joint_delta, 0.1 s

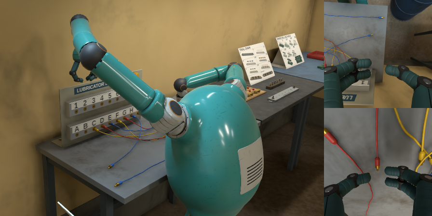R joints 73 82 -70 127 80 -90 67, 357 -329 49, -2 -23 -97, 100 -7 0, 24, tips 0 -22 130, 12 20 131, -12 20 131. L joints 144 69 -112 80 132 -105 -56, 440 268 385, -13 1 -99, 1 100 1, 24, tips 0 22 129, 12 -20 130, -12 -20 130. Torso joints 472. Base. Camera -756 1201 861, 60 -72 -36, -75 -65 5

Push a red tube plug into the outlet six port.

R483488492492481510517501t500500500i500499500m500500500 L500499500499500500500499t500500500i500500500m500501500 B500500500
